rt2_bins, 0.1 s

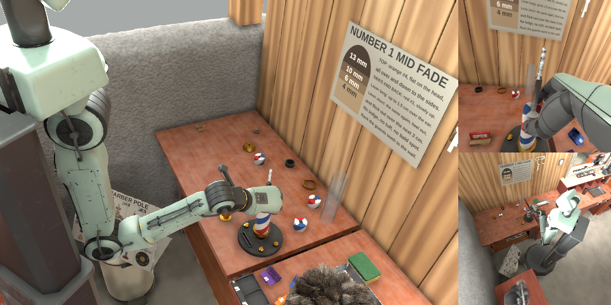R 463 -293 949, 49 13 -86, 54 -82 19, 26, tips 21 25 149, 20 85 150, 8 54 76, -13 52 67. Base. Camera -323 -575 1836, 68 37 -64, 51 -86 5

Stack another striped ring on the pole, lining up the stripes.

0 128 128 128 128 128 128 198 128 123 129 127 132 129 128 128 128 128 128 128 128 128 128
